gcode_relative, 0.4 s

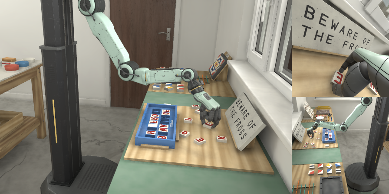R 748 -210 34, 2 -2 -100, 82 -58 3, 24, tips 20 26 148, 20 85 149, 8 53 86, -13 48 76. Base. Camera 599 -1521 614, -13 93 -33, 99 15 3

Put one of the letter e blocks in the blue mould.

G91 G1 X-35.9 Y-27.8 Z36.0 A-0.8 B0.3 C5.8 S8.4
M100 (thumb) 0.3 3.6 -0.5
M100 (index) 0.4 -2.6 -0.2
M100 (middle) 0.1 0.1 -5.3
M100 (ring) 0.0 1.1 -3.8
